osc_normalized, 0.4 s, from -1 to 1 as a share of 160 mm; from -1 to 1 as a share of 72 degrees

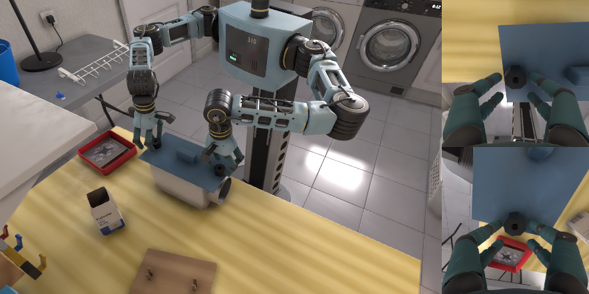R 543 -26 150, 4 -7 -100, 85 53 0, 41, tips 18 -29 131, 19 29 131, -19 28 131, -19 -28 131. L 450 218 151, -8 -2 -100, 22 -97 0, 42, tips 19 29 131, 19 -29 131, -19 -28 131, -19 29 131. Base. Camera 842 609 756, -50 -51 -69, -71 71 -1

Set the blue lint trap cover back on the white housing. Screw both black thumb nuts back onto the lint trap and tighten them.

[0.009, 0.006, 0.008, -0.005, -0.001, 0.067, 0.43, 0.000, 0.030, 0.000, 0.000, -0.029, 0.002, 0.000, -0.033, 0.000, 0.000, 0.021, -0.002, -0.003, -0.004, 0.008, -0.001, 0.001, 0.036, 0.42, 0.000, -0.034, 0.000, 0.000, 0.032, 0.000, 0.000, 0.028, 0.001, 0.000, -0.028, -0.001, 0.000, 0.000, 0.000]
